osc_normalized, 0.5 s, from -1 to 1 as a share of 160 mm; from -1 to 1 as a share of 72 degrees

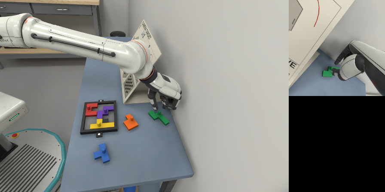R 812 346 865, -1 0 -100, 81 58 -1, 5, tips 21 47 176, 22 86 178, 9 61 105, -14 57 94, -30 55 85. Base. Camera 887 -137 1352, -22 71 -67, 93 36 7

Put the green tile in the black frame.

[0.007, 0.004, -0.053, 0.000, 0.000, 0.000, 0.92, 0.000, 0.000, 0.000, 0.000, 0.000, 0.000, 0.000, 0.000, 0.000, 0.000, 0.000, 0.000, 0.000, 0.000, 0.000, 0.000, 0.000, 0.000]
